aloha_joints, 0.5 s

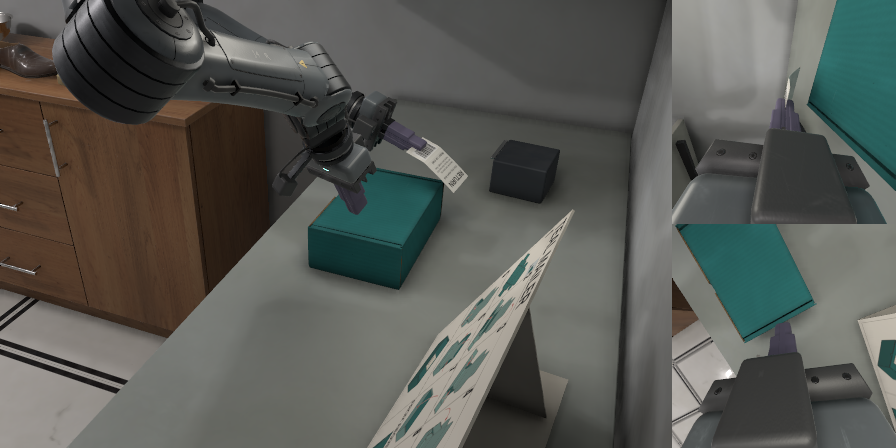R joints 46 51 -92 117 -33 -34 68, 343 -107 161, 23 39 -89, 86 -52 0, 0. L joints -29 7 -11 102 -5 -1 -91, 417 137 153, 90 -30 -31, -30 10 -95, 0. Torso joints 585. Base. Camera 478 -994 670, -16 84 -52, 98 19 0
[-0.500, 0.124, -0.197, 1.777, -0.089, -0.012, -1.586, 0.00, 0.811, 0.896, -1.613, 2.045, -0.574, -0.601, 1.193, 0.00, 0.585, 0.000, 0.000, 0.000]

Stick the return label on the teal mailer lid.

[-0.717, 0.044, -0.549, 1.931, 0.316, 0.025, -1.805, 0.00, 0.810, 0.895, -1.614, 2.043, -0.571, -0.601, 1.190, 0.00, 0.586, 0.000, 0.000, 0.000]
